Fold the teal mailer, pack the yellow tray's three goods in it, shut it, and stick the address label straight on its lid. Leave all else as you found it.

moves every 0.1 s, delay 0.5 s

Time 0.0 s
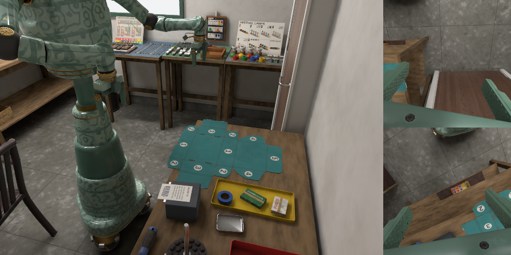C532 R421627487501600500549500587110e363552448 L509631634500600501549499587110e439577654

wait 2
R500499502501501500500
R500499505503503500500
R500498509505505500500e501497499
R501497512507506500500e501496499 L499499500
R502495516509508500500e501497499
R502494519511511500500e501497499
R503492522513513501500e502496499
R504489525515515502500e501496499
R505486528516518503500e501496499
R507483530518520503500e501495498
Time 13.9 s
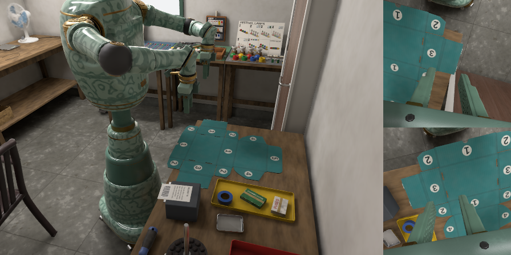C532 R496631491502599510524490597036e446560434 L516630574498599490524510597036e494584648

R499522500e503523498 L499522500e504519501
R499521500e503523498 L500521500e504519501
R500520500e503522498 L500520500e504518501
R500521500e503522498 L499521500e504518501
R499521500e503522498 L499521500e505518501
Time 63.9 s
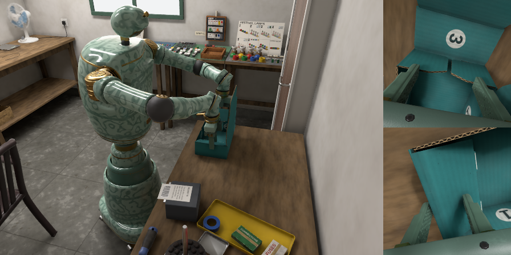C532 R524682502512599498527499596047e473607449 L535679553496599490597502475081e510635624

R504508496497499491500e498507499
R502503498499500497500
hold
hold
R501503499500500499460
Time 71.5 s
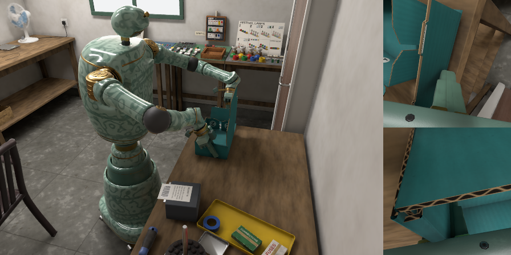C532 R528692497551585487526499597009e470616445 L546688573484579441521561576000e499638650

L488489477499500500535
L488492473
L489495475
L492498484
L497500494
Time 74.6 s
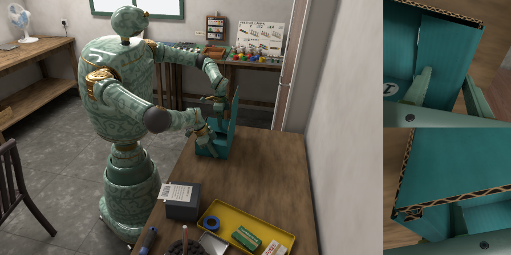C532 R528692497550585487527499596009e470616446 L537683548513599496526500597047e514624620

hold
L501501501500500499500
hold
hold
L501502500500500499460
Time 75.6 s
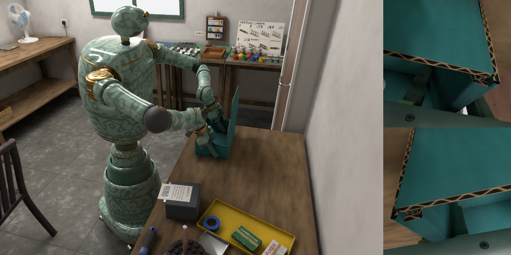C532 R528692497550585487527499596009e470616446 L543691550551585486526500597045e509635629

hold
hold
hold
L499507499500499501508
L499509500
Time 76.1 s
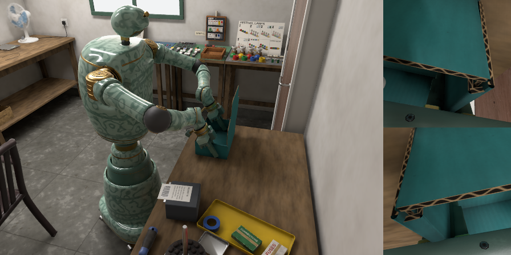C532 R528692497550586487527499596009e470616446 L543691550553583486526500597009e509635629

L499512500
L500513500500499500508
L500515500
L500516500
L500516500500500499500
L501517500
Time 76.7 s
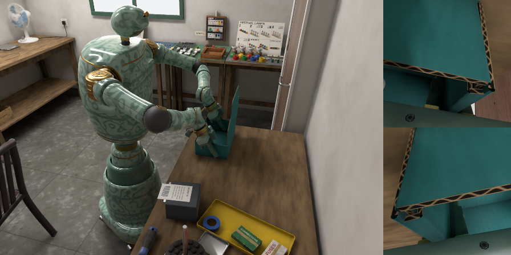C532 R528692497550586487527499596009e470616446 L543692550553584486526500596010e509635629

L501516500
hold
hold
L501516500
L501517500
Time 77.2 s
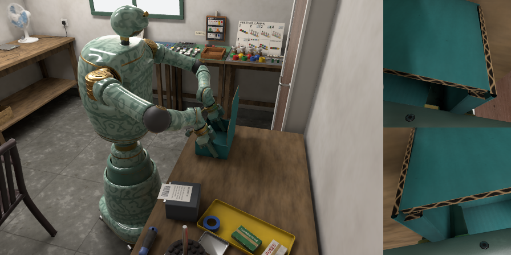C532 R528692497550586487527499596009e470616446 L543693550551585487526500597010e509635629

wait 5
R502502498 L502517500499499497540
L502517500499499497540
L502517500499499497540
R502501499 L502512500499499496521
L502491500500500496500
L503465499499501496500
L505442497498505495500e508472508
L505436497498511496500e507466512
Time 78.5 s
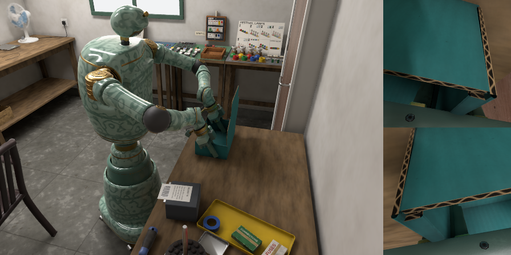C532 R528692497550586486527499596009e470616446 L542693550550586486526500596045e509635629

R501501498 L509444497497520497500
R502500498 L512451497496528498500
R505499498 L513455498495533498500
R509500497 L513456499495534498500
R513500496e504497504 L513457499495533497500
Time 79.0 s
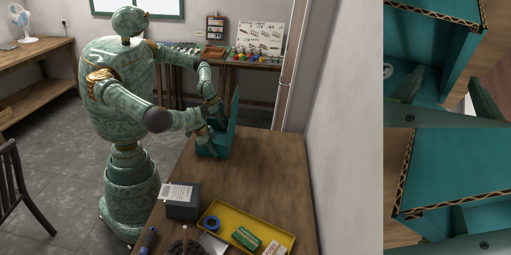C532 R528692497551585486527499596009e470616446 L543680550551584484529500596066e511629631

R516501495 L513457498495533497500
R519500494 L515460495496534497500
R521500494 L517463492496534497500
R518501495 L520468488495533497500
R513501496 L522471486495533497500
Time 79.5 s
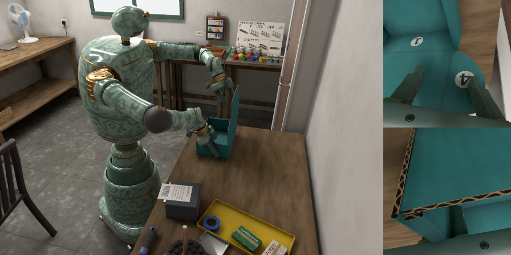C532 R530691496552584486527499596009e470616446 L549654549539581456571504570066e509618643

R507501497 L521478484496529498500
R503503498 L519484483496525498500
R501504499 L516491482497521498500
L507506478498513498500
R500503499499500498500 L499520474500506499500
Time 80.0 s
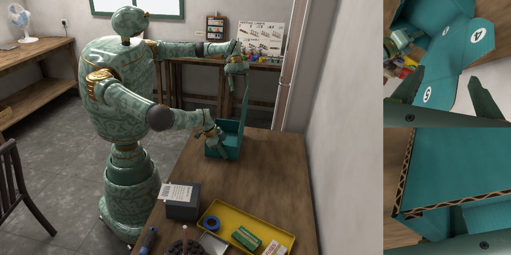C532 R540692494552584486527500596009e472615448 L558634546509575434598504517066e512613638

L495528474
L494525476
L496516485
hold
hold
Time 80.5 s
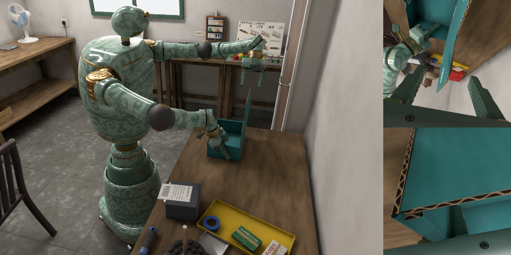C532 R542692493551585486527500596009e473615449 L566627537481571432597501474066e517607610

hold
hold
L499499500499499500460
L498497501499499499460
L498498501498500495460
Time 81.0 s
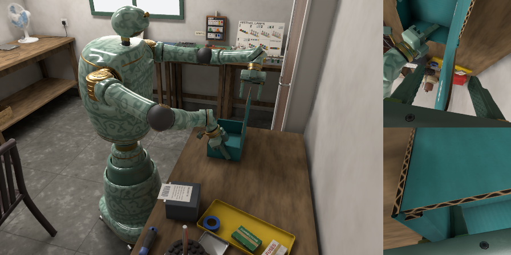C532 R542692493551585486527499596009e472615449 L564637527480571432596500473066e516611604

L498499501497500489466
L496501501494500479500
L495502502492499471500
L494503503490499465500e490528547
L495503502489499461500
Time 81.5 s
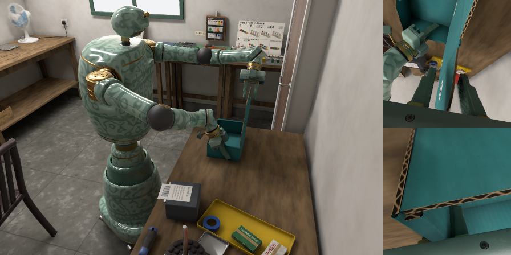C532 R542692493551585486527499596009e472615449 L564636527482571431596499474025e516612606

L495504502489499460500
L496505502489499460500
L497506501489499461500
L498506501489499461500
L499507501489499461500
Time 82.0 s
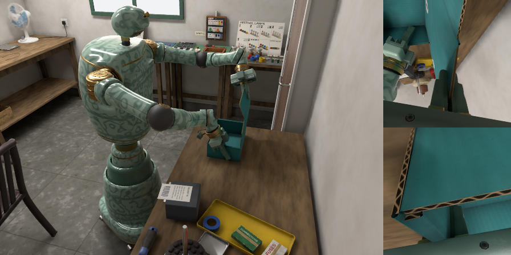C532 R542692493550586487526499596009e473615449 L561637528514562423585452477002e514622624

L501507501489498461500
L503507501488498462500
L504506500489498463500
L504505501489498466500
L503505501490498470500
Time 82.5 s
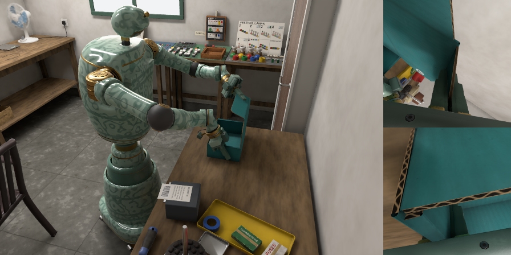C532 R542692493550586487526499596009e472615449 L558640529545522414530405491002e503642638

L502503501493498482500
L502500501497498496500
L501497501502498513500
L501496501506498526500
L500495501508498533500
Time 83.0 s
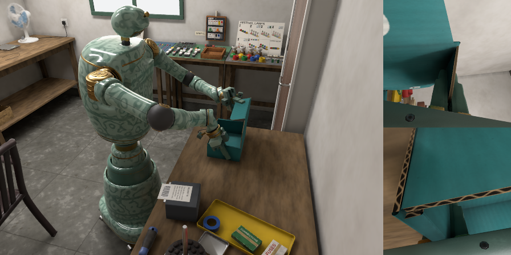C532 R542692493550586487526499596009e473615449 L559643528543474413464407510002e493657636

L500495501509499536500e509486507
L500495500509500536500e515481503
L501495500508500534500e520474501
L501496500507500531500e521470499
L501497500506500526500
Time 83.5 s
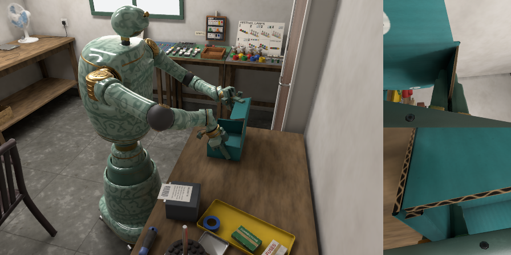C532 R542692493551585486527499596009e472615449 L559642529547484413477403506002e493657636

L501498500504500516500
hold
hold
hold
R501502499499500497521 L500500501499499500538
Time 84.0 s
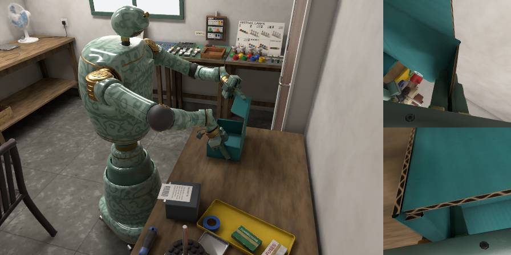C532 R541692493551585486527499596009e472615449 L559639529544527415537408490002e502644638

L500500500
hold
hold
L500500500
hold
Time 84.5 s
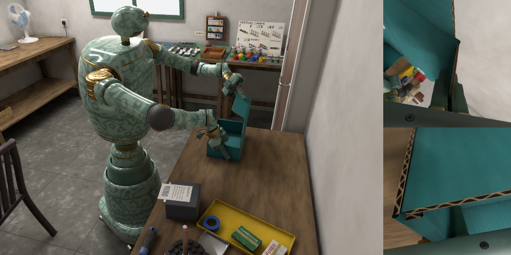C532 R541692493551585487527499596009e472615449 L559639529542533415545411487003e504640637

R500500499 L499499503
R501480500 L493494516
R501457500e499473495 L487489530500500502500
R498444495500501499500e494464490 L489488540502501509500
R493447485500502501500 L497492543504501518500
R486460466501504502500 L507497538506502525500
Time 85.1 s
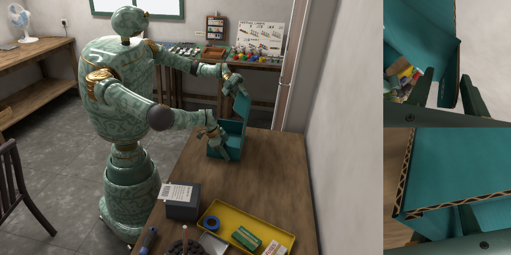C532 R542692493552585486527499596030e472615449 L559639529542533415545411488040e504640637

R480474449501506503500 L514502532507502530500
R480482439501507503500 L517503528508502532500
R485484437502507503500 L518503526508502531500
R496486436502507504500 L520506521507502531500
R507488438502506504500e480495488 L522507515507501530500
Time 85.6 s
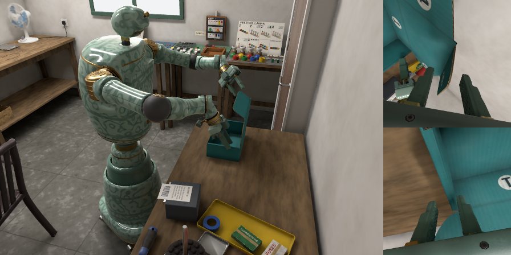C532 R541672490552584485528500596030e469603444 L556635544537540416556418486040e501633650

R512491451501505503500 L519507508506501524500
R511493465500504501500 L515506503505501518500
R510495472500503501500 L513506502504501515500
R510495473500503501500 L514505501504500514500
R514494464501504502500 L509505500503500510500
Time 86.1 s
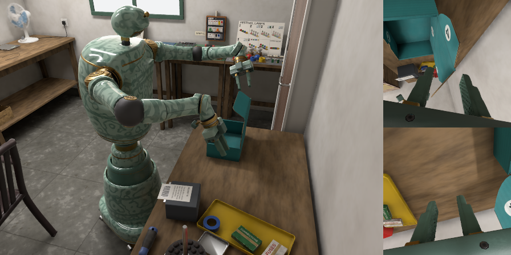C532 R534661460546587482539499592030e451599428 L565637559505563422590463476040e508621645

R520491451501506502500
R523489444501506502500
R523488443501506503500
R518491456500505502500
R509496478
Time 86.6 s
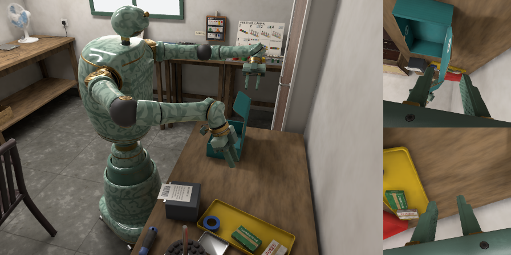C532 R540658439541589480545499589030e449598428 L574640562481566428596498472040e516612622

hold
R499498500
hold
hold
hold
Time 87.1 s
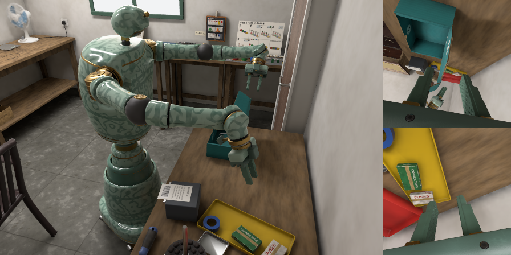C532 R551654413534592479554499584030e460600435 L575641562478567429596502472040e516610617

hold
R498500500
hold
hold
hold
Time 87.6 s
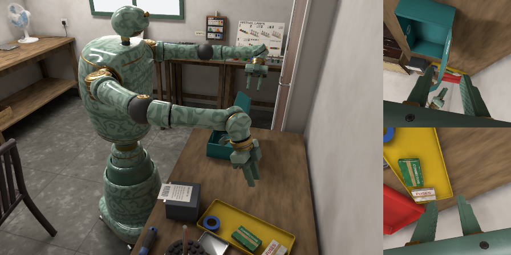C532 R551653411534591478554500584030e461601436 L575641562478567429596502472040e516610617

R500502501 L500502500e501506497
R500508501e501515498 L500509500500500501500e502517497
R500517501501500501500e501530494 L500518500e504530502
R501525500e501538493 L501524500e505538506
R501530500e500540493 L501529500e505540506
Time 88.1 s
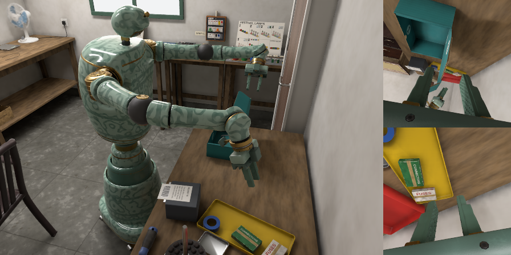C532 R551654411534591478554500584030e461601435 L575641562478567429596502472040e516610617

R500525500e500534493 L500525500500500500500e504535506
R499520500e500529493 L499520500e504532506
R499518500e500528493 L499518501e505530507
R499519500e500528493 L499518501e505529507
R500517501e500526494 L499517500e505528507
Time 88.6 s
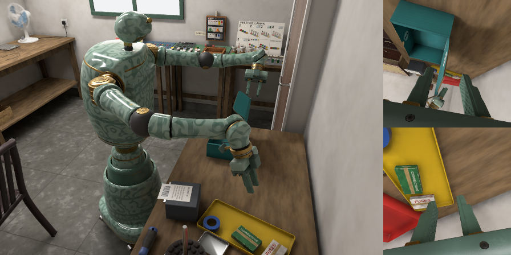C532 R551662411533592479554500584030e461611434 L575650561478566429596503473040e517621617

R499518501e500528494 L499518500e505528507
R499518501e500530494 L499518500e505528508
R499513500e501530494 L498513500e505526509
Re501522496 L498504501e504517507
L498498501
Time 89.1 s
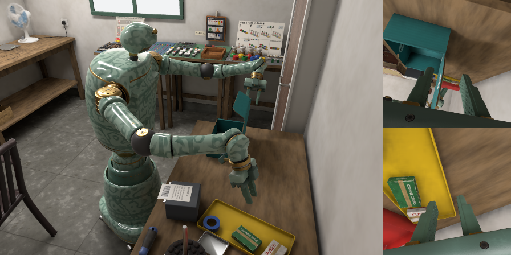C532 R551674411534592478555500584030e461628430 L575661561478567429596503473040e520639621

R499497501 L498497501500500499500
hold
hold
R505520495499500499500
R509536491
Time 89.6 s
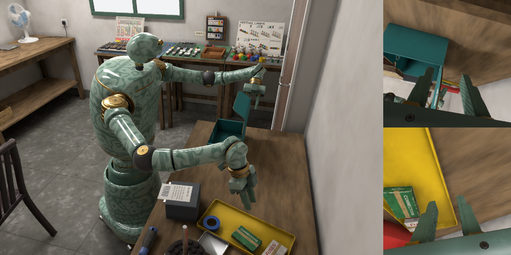C532 R551680411534592478555500584030e461642427 L575667562478567429596503473040e522652625

R509536492499501500500 L500500499
R507523495
R504510498
R501503499
hold
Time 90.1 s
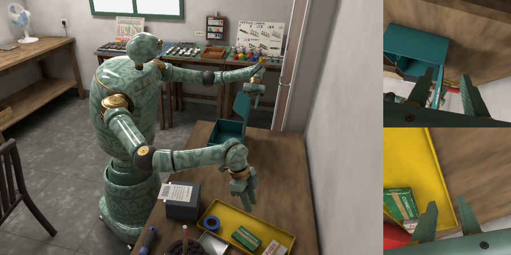C532 R552685410534591478555500584030e462643427 L574667562478567429596502473040e522652626

hold
hold
hold
R499499500
hold
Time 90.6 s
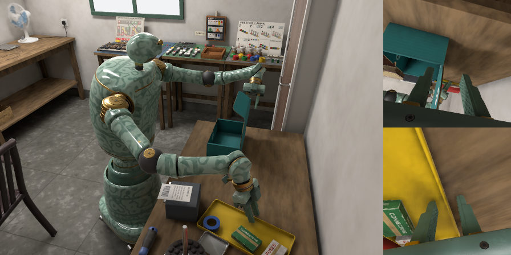C532 R555693408534591477556500583030e465648430 L575667561478567429596502473040e522652625

hold
R499499500500500500470
hold
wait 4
R499499500500500500500
R499498500
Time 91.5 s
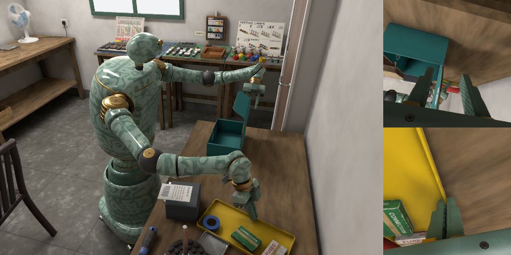C532 R555693408534591477555500583002e465648430 L575667562478567429596502473040e522652625

R501498506500499500500
R504498516500496500500
R507499526500494500500
R508499529500493500500
R507499531500493500500
R505499532500493500500
R503499533500493500500
R503499534500492500500
R502499535500492500500
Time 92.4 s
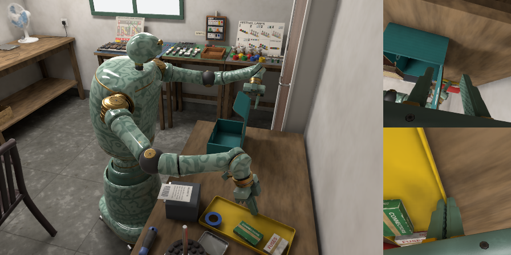C532 R557693415535591479550500586002e465648431 L575667561478567429596502473040e522652625

R502500535500492500500
R502500535500492500500
R502499535500492500500
R501499527500494500500
R501499513
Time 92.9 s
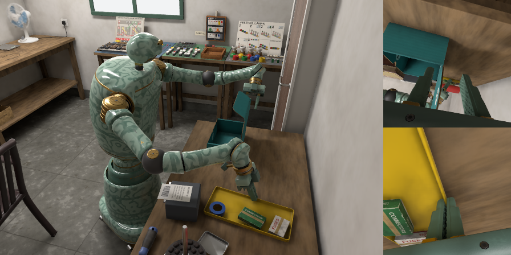C532 R560693432538591484538500592002e467650433 L575667561478567429596502473040e522652625

hold
hold
R499499500
hold
hold
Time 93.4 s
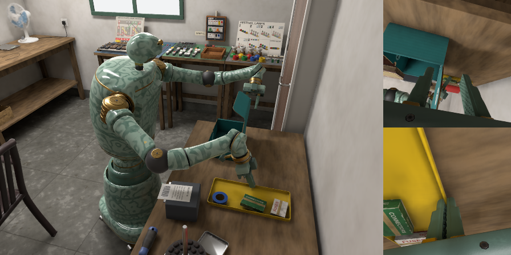C532 R561693449540591488527501596002e470651435 L575667562478567429596502473040e522652625

R499499500500500500524
hold
hold
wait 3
R499488499
R497468497e501482495
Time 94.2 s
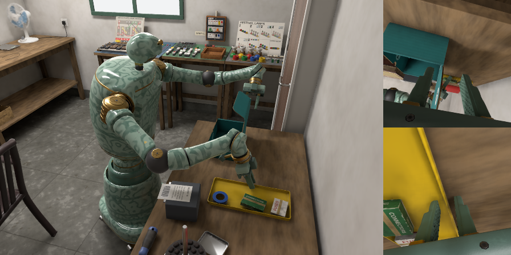C532 R561693449540591489527500596026e470651435 L575667562478567429596502473040e522652625

R489463484501502501500
R475476464502505503500
R466491449502508504500
R462497444502508504500
R462499444502508505500
R462500444502508505500
R462500444502509505500
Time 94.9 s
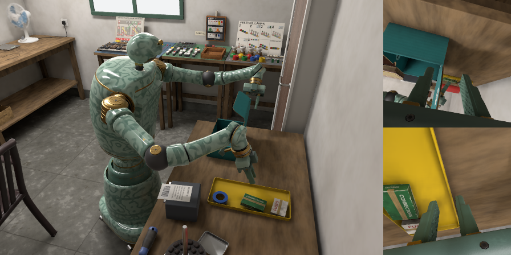C532 R559683446539591488527500596026e469646433 L575667562478567429596502473040e522652625

R462500444502509504500
R462499444502508504500
R462499444502508504500
R470499457501507504500
R485499480
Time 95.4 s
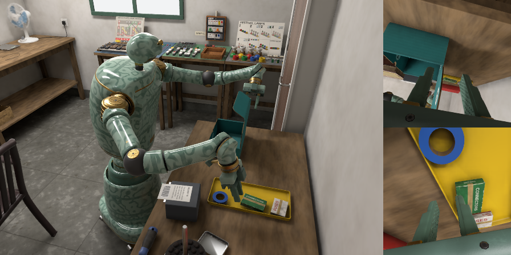C532 R540681417530594487541499591026e453643422 L575667562478567429596502473040e522652625

hold
R500499501
hold
R502509499
R505525497500501500500
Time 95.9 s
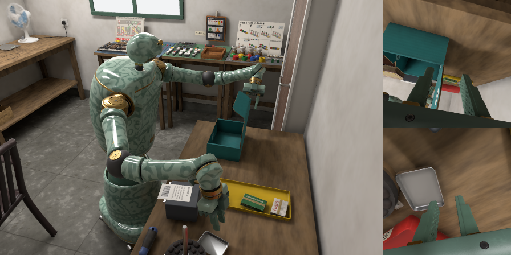C532 R522681389521597487554499584026e442641418 L575667561478567429596502473040e522652625

R506532497
R505526497
R503514498
L499499501
R500500501
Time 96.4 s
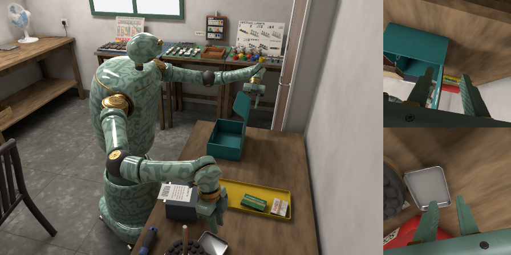C532 R521682388520597486554500584026e442641418 L575667561478567429596502473040e522652625

hold
hold
R499499500500500500474
hold
hold
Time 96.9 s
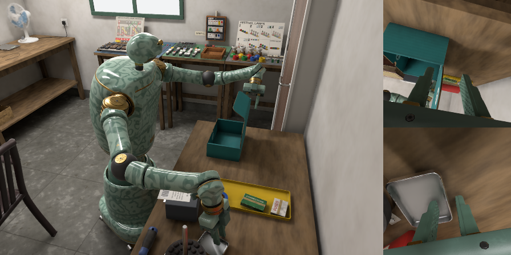C532 R523693386520597487555500583026e444645419 L575667561478567429596502473040e522652625

hold
hold
hold
hold
hold
R502499505500499500500
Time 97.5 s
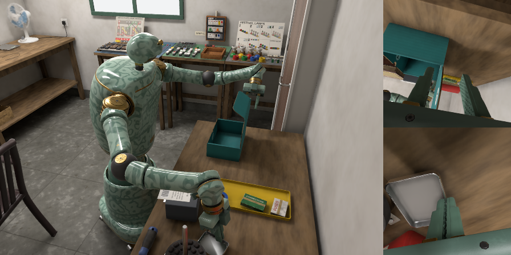C532 R523693387520597487555500583002e444645419 L575667562478567429596502473040e522652625

R507499514500496500500
R512499524500492500500
R514499529500488500500
R515499531500484500500
R516499532500481500500e508501504
R516499533500480500500e510500504
R516499532500480500500
R512499525500484500500
